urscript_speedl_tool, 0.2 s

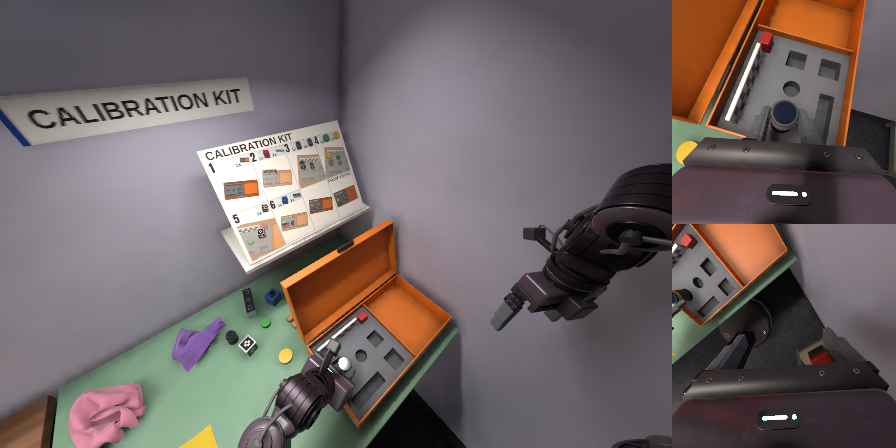R 369 417 222, 0 100 0, 99 0 15, 110. L 19 653 219, 41 75 52, 78 0 -62, 39. Base. Head -9 39. Camera 740, 0 63 78, 100 0 0

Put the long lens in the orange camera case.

speedl(in_tool([0.000, 0.000, 0.000, 0.00, 0.00, 0.00]), a=5) # right
rq_move(0) # right
speedl(in_tool([-0.017, 0.001, 0.021, -0.02, -0.04, -0.02]), a=5) # left
rq_move(255) # left
set_base([0.000, 0.000, 0.00])
set_head([0.00, 0.00])
